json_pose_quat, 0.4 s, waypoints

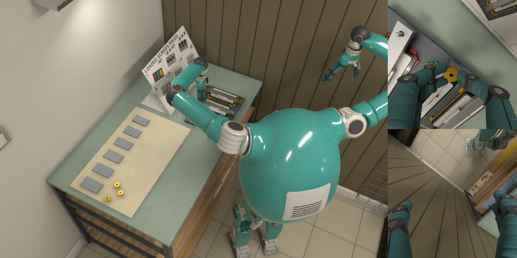R 267 -350 1153, 0 0 -100, 0 100 0, 126, tips 0 -75 146, 12 74 147, -12 74 147. L 564 225 861, 0 -1 -100, 100 -9 1, 14, tips 0 17 145, 12 -15 147, -12 -14 146. Base. Camera -711 571 2262, 60 -15 -79, -23 -97 0
{"right": {"position": [0.267, -0.350, 1.153], "rotation": [0.000, 0.000, -1.000, 0.001], "gripper": 0.126, "thumb": [0.000, -0.075, 0.146], "index": [0.012, 0.074, 0.147], "middle": [-0.012, 0.074, 0.147]}, "left": {"position": [0.564, 0.225, 0.861], "rotation": [0.005, 0.737, 0.676, -0.001], "gripper": 0.014, "thumb": [0.000, 0.017, 0.145], "index": [0.012, -0.015, 0.147], "middle": [-0.012, -0.014, 0.146]}, "base": [0.000, 0.000, 0.000]}

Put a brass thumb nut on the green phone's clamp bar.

{"left": {"position": [0.563, 0.225, 0.860], "rotation": [0.004, 0.959, 0.283, 0.004], "gripper": 0.000, "thumb": [0.000, 0.001, 0.138], "index": [0.012, -0.003, 0.142], "middle": [-0.012, -0.002, 0.142]}}
